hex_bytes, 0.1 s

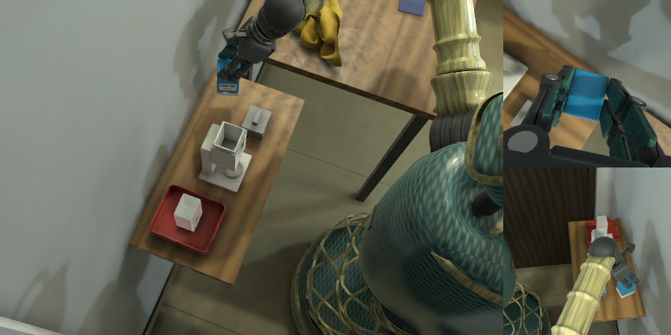R 2 1029 702, -46 89 1, 3 0 100, 43. Camera 1193, 5 92 39, 100 -5 0

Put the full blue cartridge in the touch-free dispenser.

84B76974A8D77F6676BFB
